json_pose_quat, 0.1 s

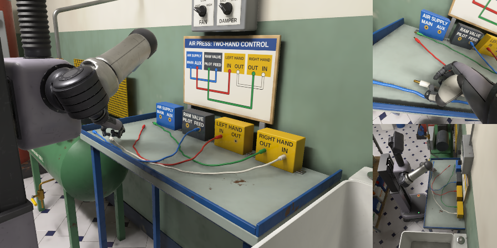R 361 161 22, 17 45 -88, 87 -48 -8, 8, tips 15 25 91, 15 54 92, 5 36 62, -8 34 55. Base. Camera -270 -772 386, 73 63 -27, 66 -75 1
{"arm": {"position": [0.361, 0.161, 0.022], "rotation": [0.156, -0.840, -0.483, -0.190], "gripper": 0.008, "thumb": [0.015, 0.025, 0.091], "index": [0.015, 0.054, 0.092], "middle": [0.005, 0.036, 0.062], "ring": [-0.008, 0.034, 0.055]}, "base": [0.000, 0.000, 0.000]}

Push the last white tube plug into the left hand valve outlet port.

{"arm": {"position": [0.363, 0.158, 0.005], "rotation": [0.176, -0.837, -0.488, -0.178], "gripper": 0.007, "thumb": [0.015, 0.025, 0.090], "index": [0.015, 0.054, 0.091]}}
